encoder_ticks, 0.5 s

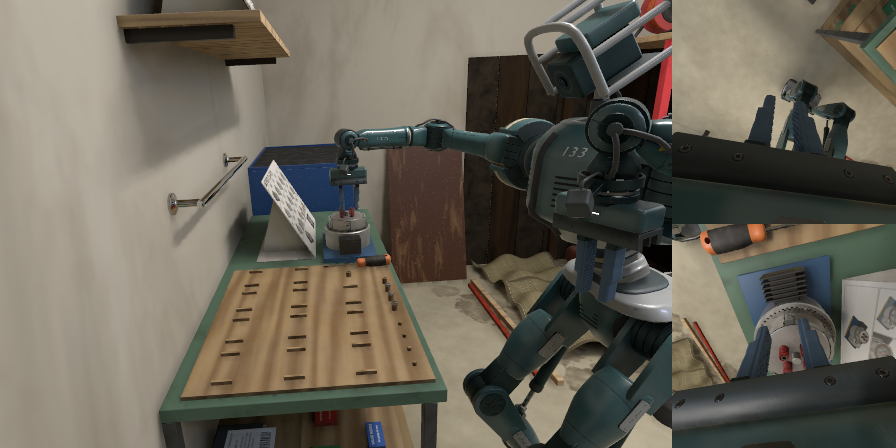R joints 102 69 -100 80 -86 92 105, 473 -477 170, -1 0 -100, 100 -8 -1, 32. L joints 97 86 -68 126 108 -113 61, 298 362 266, -1 0 -100, 30 -95 -1, 21. Torso joints 327. Base. Camera 703 823 536, -13 -94 -30, -99 16 -5
3211,2836,910,2958,1071,3100,3241,32,3152,3030,1271,3485,3282,763,2746,21,327,0,0,2048

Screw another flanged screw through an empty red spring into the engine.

3209,2825,897,3086,1078,3077,2680,32,3152,3029,1271,3484,3283,762,2746,21,326,0,0,2048
